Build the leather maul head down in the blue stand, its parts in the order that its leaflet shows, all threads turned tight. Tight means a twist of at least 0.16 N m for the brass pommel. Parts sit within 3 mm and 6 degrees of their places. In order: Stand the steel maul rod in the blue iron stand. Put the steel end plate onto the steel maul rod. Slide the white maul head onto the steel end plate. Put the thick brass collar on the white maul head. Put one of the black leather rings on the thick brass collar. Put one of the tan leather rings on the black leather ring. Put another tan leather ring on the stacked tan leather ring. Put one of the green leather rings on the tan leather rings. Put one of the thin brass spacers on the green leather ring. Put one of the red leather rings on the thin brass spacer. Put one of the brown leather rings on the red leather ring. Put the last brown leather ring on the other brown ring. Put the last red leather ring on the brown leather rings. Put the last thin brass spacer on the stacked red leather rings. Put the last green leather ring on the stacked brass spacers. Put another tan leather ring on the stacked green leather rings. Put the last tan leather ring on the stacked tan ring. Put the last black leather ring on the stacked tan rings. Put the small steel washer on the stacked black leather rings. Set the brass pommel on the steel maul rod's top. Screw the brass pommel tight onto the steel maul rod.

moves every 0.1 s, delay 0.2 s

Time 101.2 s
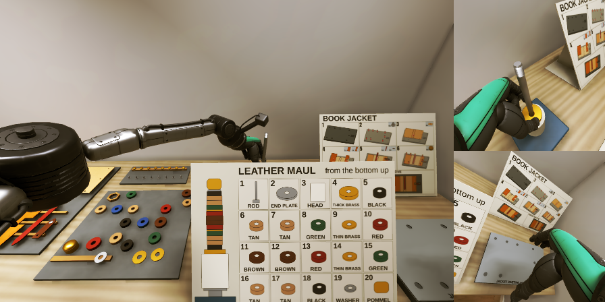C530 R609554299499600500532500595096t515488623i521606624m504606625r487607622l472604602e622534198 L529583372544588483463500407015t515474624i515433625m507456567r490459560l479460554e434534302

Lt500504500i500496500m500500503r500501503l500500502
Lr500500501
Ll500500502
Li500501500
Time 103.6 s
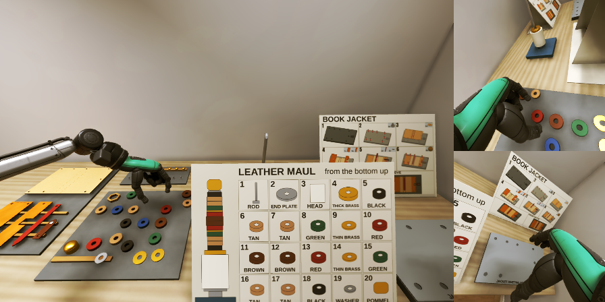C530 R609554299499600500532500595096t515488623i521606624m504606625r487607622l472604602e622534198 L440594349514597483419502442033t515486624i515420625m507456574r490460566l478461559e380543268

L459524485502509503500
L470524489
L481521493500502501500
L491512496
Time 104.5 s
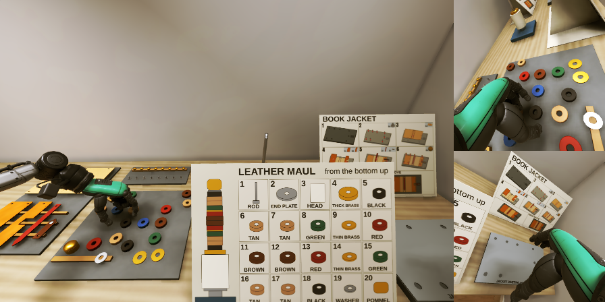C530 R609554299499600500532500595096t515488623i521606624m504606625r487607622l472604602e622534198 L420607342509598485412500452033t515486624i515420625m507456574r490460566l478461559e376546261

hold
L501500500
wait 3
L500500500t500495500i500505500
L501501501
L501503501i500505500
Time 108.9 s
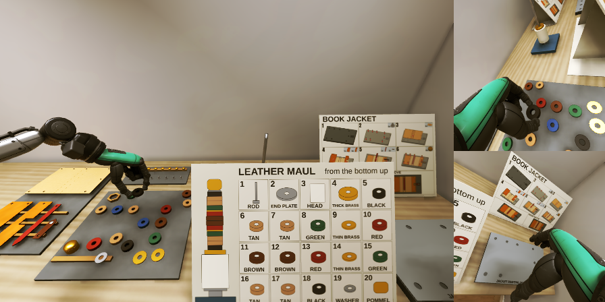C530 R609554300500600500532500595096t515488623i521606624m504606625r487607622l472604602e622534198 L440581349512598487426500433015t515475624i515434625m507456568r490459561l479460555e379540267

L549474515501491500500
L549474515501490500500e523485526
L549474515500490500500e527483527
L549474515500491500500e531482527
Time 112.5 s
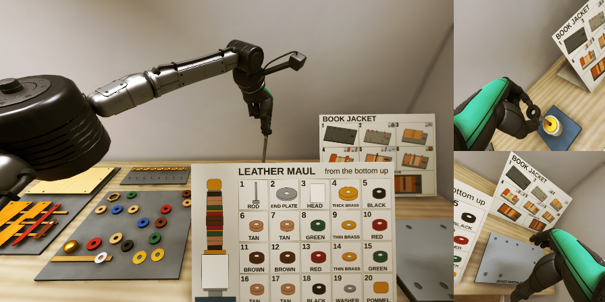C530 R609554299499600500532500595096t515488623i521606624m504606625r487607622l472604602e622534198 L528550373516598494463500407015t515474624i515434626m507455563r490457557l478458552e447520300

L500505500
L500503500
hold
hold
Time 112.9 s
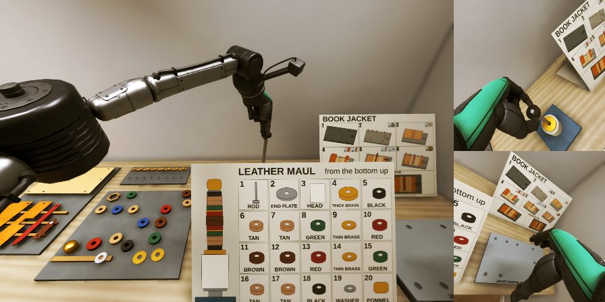C530 R609554299499600500533500595096t515488623i521606624m504606625r487607622l472604602e622534198 L529552372517598494463500407015t515474624i515434626m507455563r490457557l478458552e446521300

L498505500497500494500
L497511501495500487500e482512504
L496514502494500484500e477516503
L496516501494500485500
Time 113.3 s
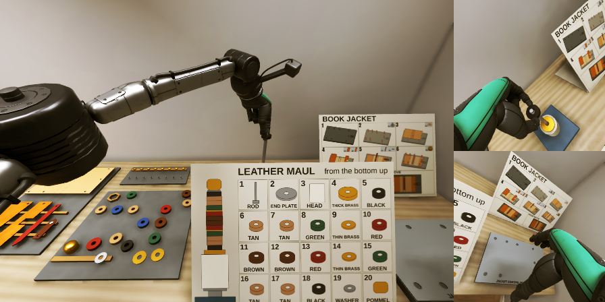C530 R609554299499600500533500595096t515488623i521606624m504606625r487607622l472604602e622534198 L528554372522597491463500407015t515474624i515434626m507455563r490457557l478458552e445522300

L498520500495500487500
L499526500496500490500
L499535500
L499540500
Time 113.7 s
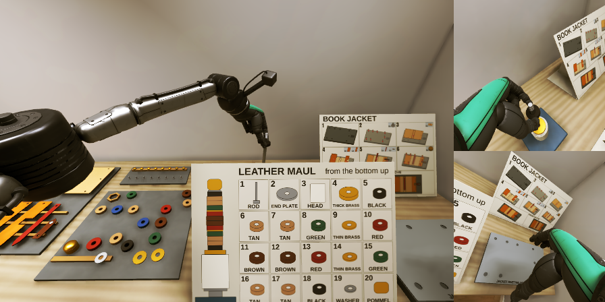C530 R609554299499600500533500595096t515488623i521606624m504606625r487607622l472604602e622534198 L528563372542589483463500407015t515474624i515434626m507455563r490457557l478458552e435532302

L500539499e497515501
L500534499e498512500
L500525499e499510500
L500516499e500507500
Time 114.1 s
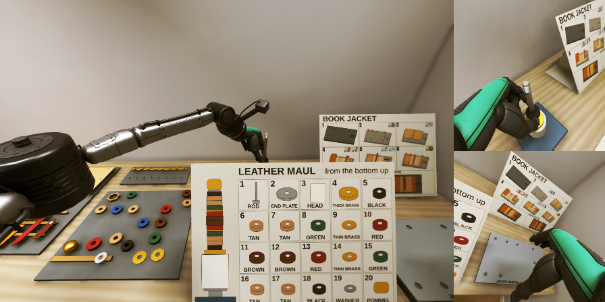C530 R609554299499600500533500595096t515488623i521606624m504606625r487607622l472604602e622534198 L528579373543588483463500407015t515474624i515434626m507455563r490457557l478458552e433539302

L500508500
L500502500
hold
Lt499492499r500499499l500500499
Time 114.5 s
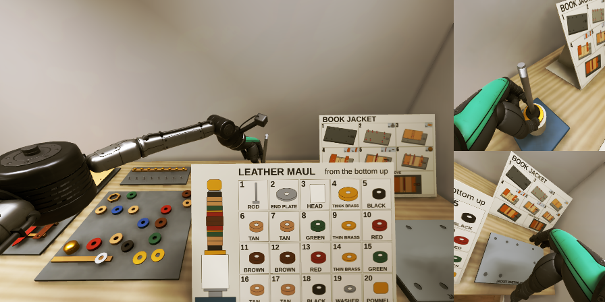C530 R609554300499600500532500595096t515488623i521606624m504606625r487607622l472604602e622534198 L528584373544588483463500407015t515474624i515434626m507455563r490457557l478458552e433541302

Lt500494499i501507498r500500499
Lt500498500i500502500l501500500
Lt501500500i500499500r500500501l500500501
Lt500501500i500499500r500500501
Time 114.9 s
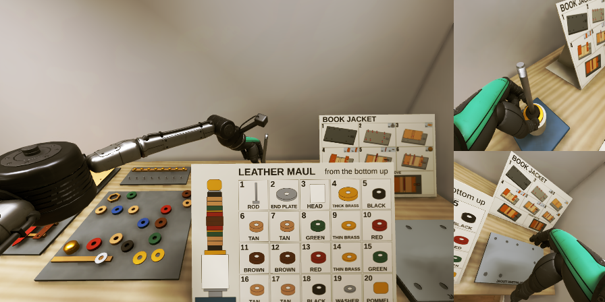C530 R609554300499600500533500595096t515488623i521606624m504606625r487607622l472604602e622534198 L528583373543588483463500407015t515475624i515434626m507455563r490457556l478458551e433541302

Lt500502500i500499500
Lt500503500i500498500
Lt500506500i500493500m500501502r500501501l501500501
Lt500504500i500494500m500501506r500502504l500500503
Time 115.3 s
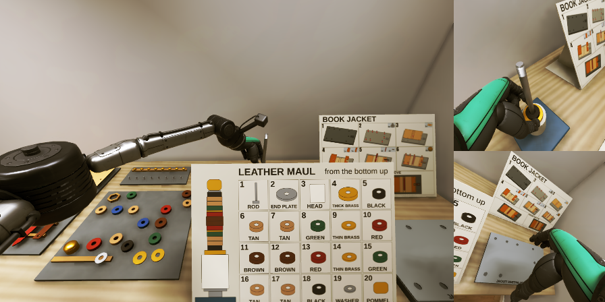C530 R609554300499600500533500595096t515488623i521606624m504606625r487607622l472604602e622534198 L528583373543588483463500407018t515477624i515431626m507455563r490457557l477458552e433541302

Lt500502500m500502507r500500504l501502504
Li500500499m499501507r500501503l500501503
Lm499500505r500500502l501502504
Lm500499504r500500502
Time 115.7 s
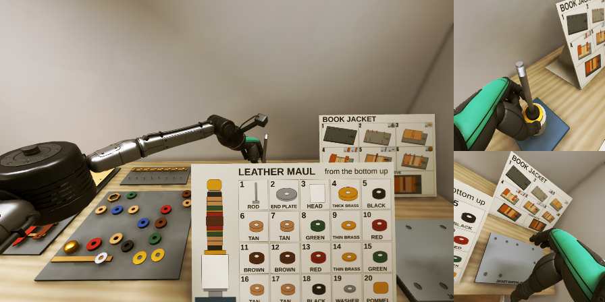C530 R609554300499600500533500595096t515488623i521606624m504606625r487607622l472604602e622534198 L528583373543588483463500407024t515480624i515426626m507457570r490458561l478460556e433541302

L498498501r500500502l501501503
L489494504m500500501r500500502
L478491507500501500500r500500502
L468491507501503501500
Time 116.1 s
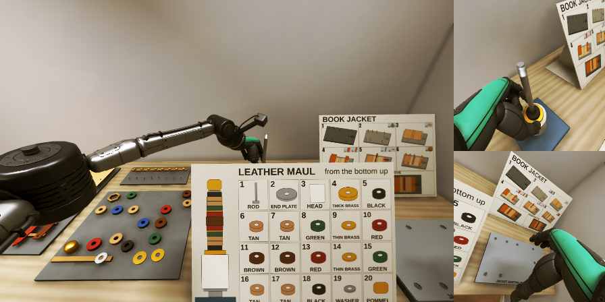C530 R609554300499600500533500595096t515488623i521606624m504606625r487607622l472604602e622534198 L527583373543588483463500407024t515480624i515426625m507456574r490459563l479461559e433541302

L462495504502506502500r500501501
L461502498503511504500r500501501
L462509492504515505500e475505493
L464512489504516505500
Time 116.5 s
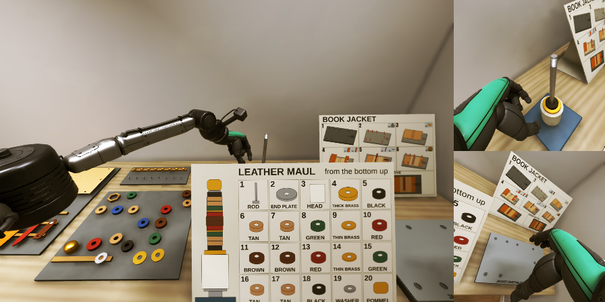C530 R609554300499600500532500595096t515488623i521606624m504606625r487607622l472604602e622534198 L511581375539590482455501411024t515480624i515426625m506457574r490460565l479461559e423542300

L463513489504516505500
L461515489504516506500
L459515488504516506500
L458517487504516505500
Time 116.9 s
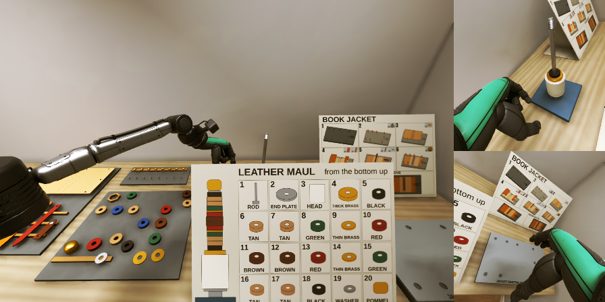C529 R609554300499600500533500595096t515488623i521606624m504606625r487607622l472604602e622534198 L495587371527594481435503424024t515480624i515426625m506457574r490460566l479461559e413546297

L458518487505516505500e478506488
L462519488505516506500
L466519489504516506500
L470521491503513504500
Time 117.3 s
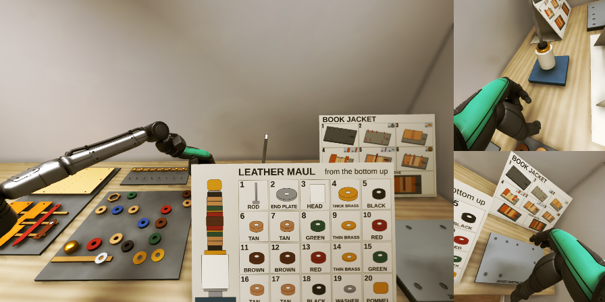C530 R609554300499600500533500595096t515488623i521606624m504606625r487607622l472604602e622534198 L479593366517597482421502438024t515480624i515426625m506457574r490460566l479461559e405548292

L473522492502508503500
L479522493501504502500
L485519495
L492511498
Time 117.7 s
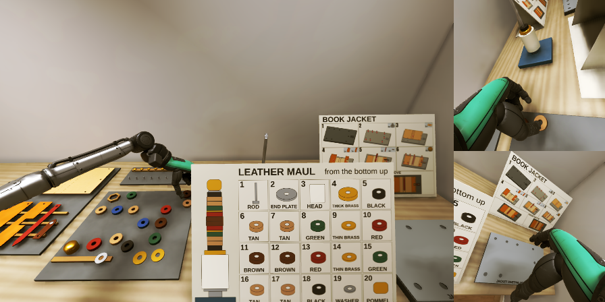C530 R609554300499600500533500595096t515488623i521606624m504606625r487607622l472604602e622534198 L466603363508598485412500452024t515480624i515426625m506457574r490460566l479461559e400552288

hold
hold
hold
L501500500
L501502500
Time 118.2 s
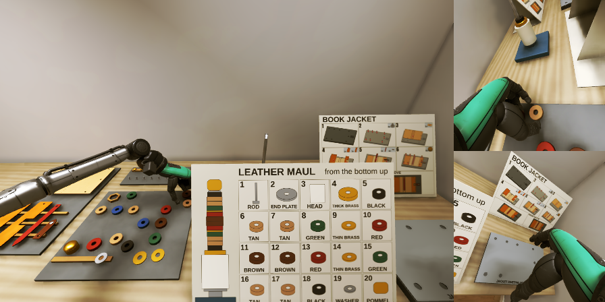C530 R609554300499600500533500595096t515488623i521606624m504606625r487607622l472604602e622534198 L463607362508599485412500452024t515480624i515426625m506457574r490460566l479461559e398554286

L501504499499500500500
L501504499
L501504500
L500505500
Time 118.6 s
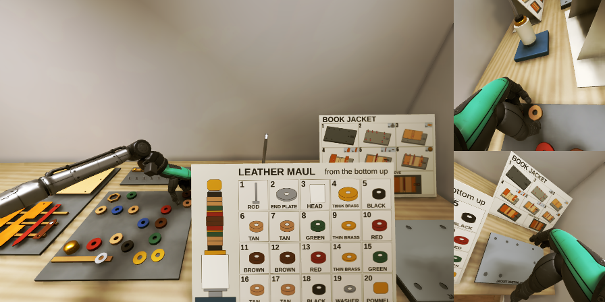C530 R609554300499600500532500595096t515488623i521606624m504606625r487607622l472604602e622534198 L464608362508598484412499452024t515480624i515426625m506457574r490460566l479461559e398554287

L500505500
L500505500
L500504500
L500503500
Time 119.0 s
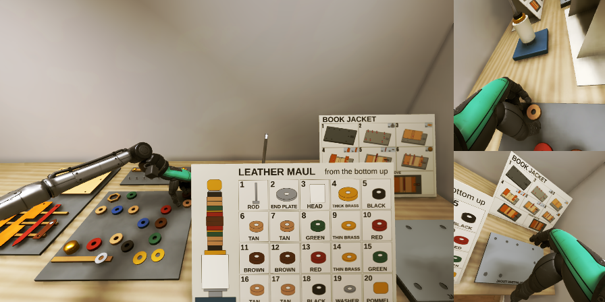C530 R609554300499600500532500595096t515488623i521606624m504606625r487607622l472604602e622534198 L464610362508598484412499452024t515480624i515426625m506457574r490460566l479461559e399555287

L500503500
L500503500
L500500500
hold
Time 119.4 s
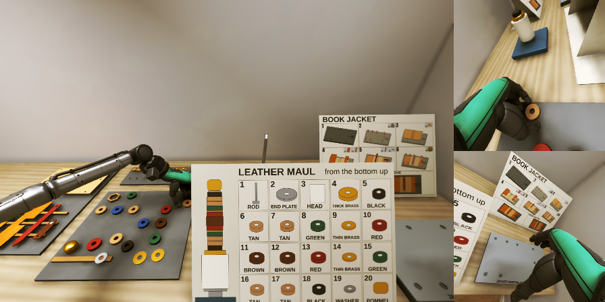C529 R609554300499600500533500595096t515488623i521606624m504606625r487607622l472604602e622534198 L464611362508598484412500452024t515480624i515427625m506457574r490460566l479461559e399556287

Li500500501
hold
Li500499501
hold
Lt500499500i500502500
L499500499t500495500i500507500
hold
Lt500495500i500507499
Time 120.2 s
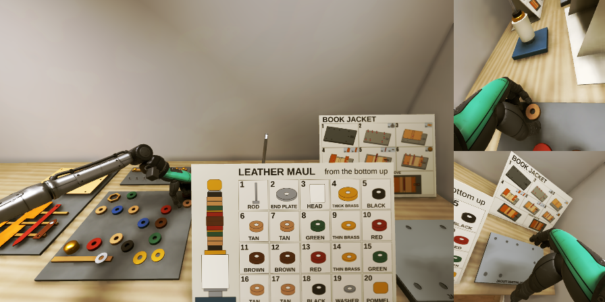C529 R609554300499600500533500595096t515488623i521606624m504606625r487607622l472604602e622534198 L464611362508598484412500452021t515479624i515428626m506457574r490460566l479461559e399556287

Lt500496500i500508499
Lt500497499i500506498
Lt500492498i501510498m500500497r500500498l500499498
Lt501491498r500500497l501500497
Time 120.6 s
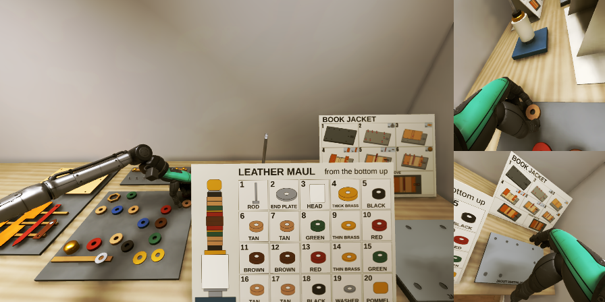C529 R609554300499600500533500595096t515488623i521606624m504606625r487607622l472604602e622534198 L464611362508598484412500452017t515477625i515433626m506457574r490460566l479461559e399556287

Lt501490498m500500497r500500497l501500497
L500496500m500500497r500500497l501499498
L500489500t500491498m500500497r500500497l501500498
L500479501500498500500m500500497r500500497l500500498
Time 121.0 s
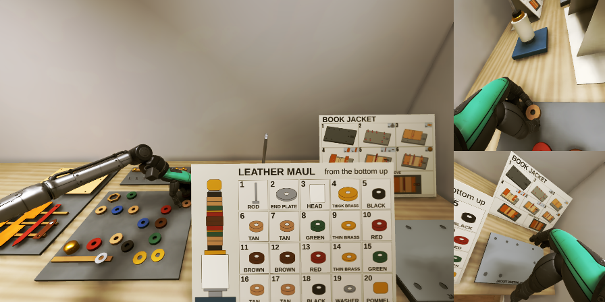C529 R609554300499600500533500595096t515488623i521606624m504606625r487607622l472604602e622534198 L464611362508598484412499452016t515476624i515434626m506457571r490460563l479461556e399556287

L501471500500494500500
L505464501500489500500m500500497r500499497l500500498
L510458502500485500500
L520455504500484500500m500500497l500499498e500478503
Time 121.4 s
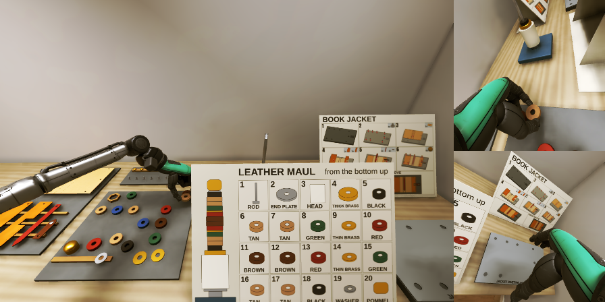C530 R609554300499600500533500595096t515488623i521606624m504606625r487607622l472604602e622534198 L464602362509598485415499447016t515476624i515434626m507457567r490460559l479460554e397553286

L529454506500485500500m500499498r499499498
L535455508501487500500
L538457508501488500500
L539459508500489500500m500499499r500498499l500499499
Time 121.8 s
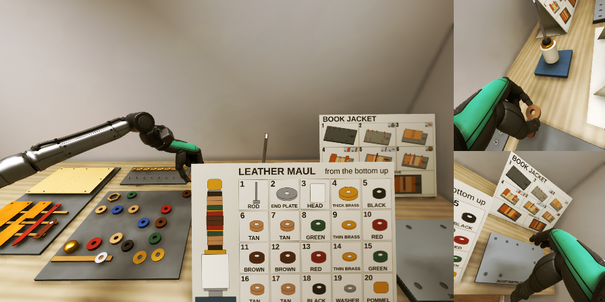C530 R609554299500600500533500595096t515488623i521606624m504606625r487607622l472604602e622534198 L474582364512598487429500430016t515476624i515434626m507456564r490459557l478460552e397544287

L540459508500490500500
L541460509500490500500e534475515
L541461509501490500500e536473513
L542461508501489500500
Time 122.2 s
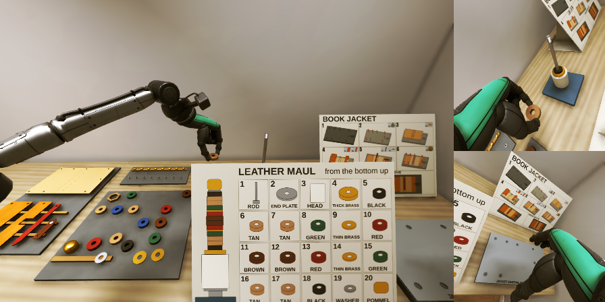C530 R609554299500600500533500595096t515488623i521606624m504606625r487607622l472604602e622534198 L491565367514598489441500419016t515476624i515434626m507455563r490457556l478458551e408536294

L543464508500488500500
L543470509501488500500
L541481509501489500500
L535494507501492500500
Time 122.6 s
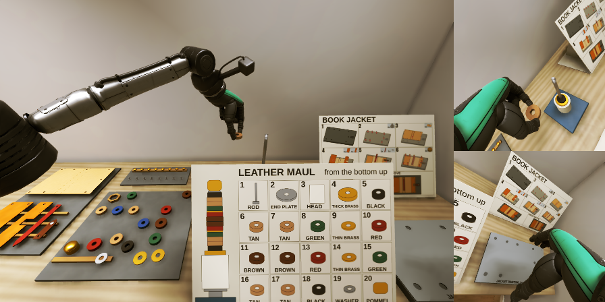C529 R609555300500600500533500595096t515488623i521606624m504606625r487607622l472604602e622534198 L509550371516598491455499411016t515476624i515434626m507455563r490457556l478458551e425526299

L527504505
L515506503
L505503501
L500501500
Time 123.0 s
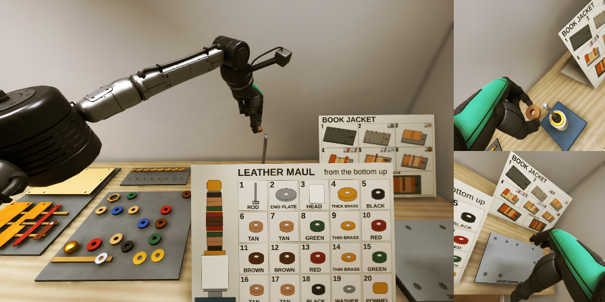C529 R609555300499600500533500595096t515488623i521606624m504606625r487607622l472604602e622534198 L523548374516599493463500407016t515476624i515434626m507455563r490457556l478458551e443523301

hold
hold
hold
L501499500
L503499500
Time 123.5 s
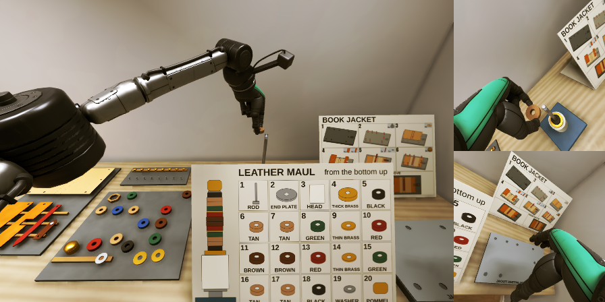C529 R609555300499600500533500595096t515488623i521606624m504606625r487607622l472604602e622534198 L523549374516599494463500407016t515476624i515434626m507455563r490457556l478458551e443523301

L505499499
L506500498
L505500499
L505500499
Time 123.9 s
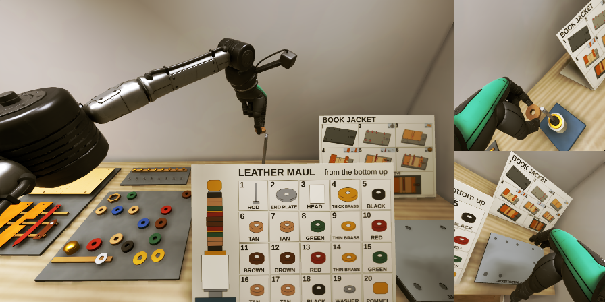C529 R609555300499600500533500595096t515488623i521606624m504606625r487607622l472604602e622534198 L525549373516599494463500407016t515476624i515434626m507455563r490457556l478458551e445523301

L505500499
L506500498
L506500499t499492498i502510497
L505500499e504496499
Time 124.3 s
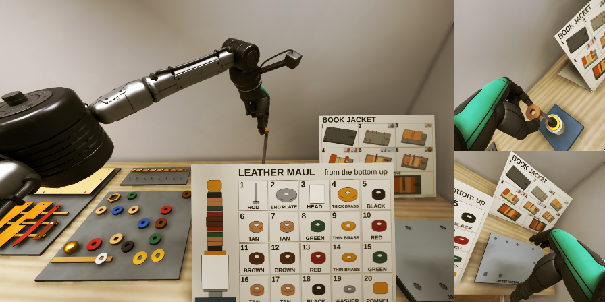C529 R609555300499600500533500595096t515488623i521606624m504606625r487607622l472604602e622534198 L527549373516598494463500407016t515476624i515434626m507455563r490457556l478458551e446523300

L504500499500499500500
L502500499i501508498
L501500500
L500504500
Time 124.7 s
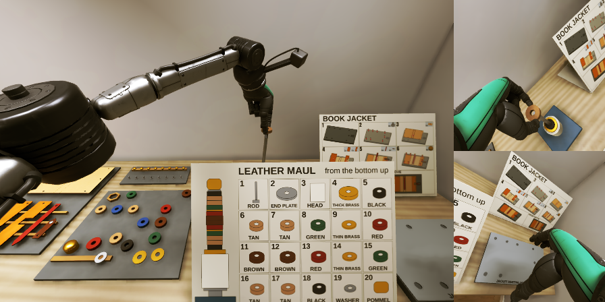C530 R609554299499600500532500595096t515488623i521606624m504606625r487607622l472604602e622534198 L529548372516598494464500407017t514477624i515435625m507455563r490457556l478458551e448521300

L500506499
L500506500
L499505500
L500505500
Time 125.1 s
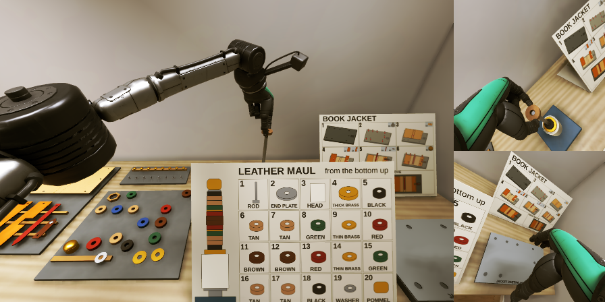C530 R609554299499600500532500595096t515488623i521606624m504606625r487607622l472604602e622534198 L529550372516598494464500407017t514477624i515435625m507455563r490457556l478458551e448522300

L500504500t501490498
hold
L499501500
hold
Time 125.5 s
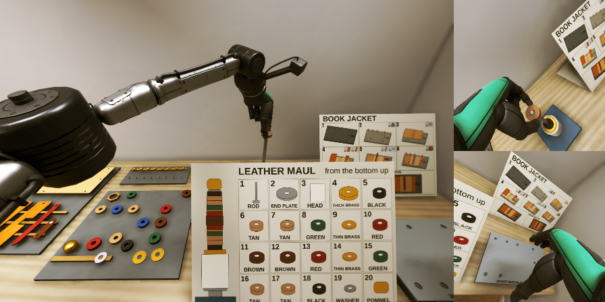C530 R609554299499600500532500595096t515488623i521606624m504606625r487607622l472604602e622534198 L529552372516599494464500407017t514477624i515435625m507455563r490457556l478458551e447523300

hold
hold
L499506500497500493500
L498512500494500485500t502491498
L496516501493500482500
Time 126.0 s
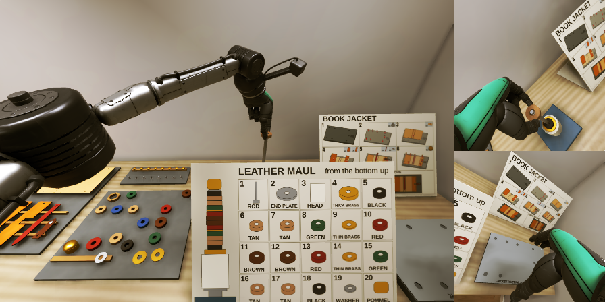C530 R609554299499600500532500595096t515488623i521606624m504606625r487607622l472604602e622534198 L529552372517598493464500407017t514477624i515435625m507455563r490457556l478458551e445524301

L496517501494500483500
L497527501496500488500
L499538499497500493500e488523501
L501543499e493520500
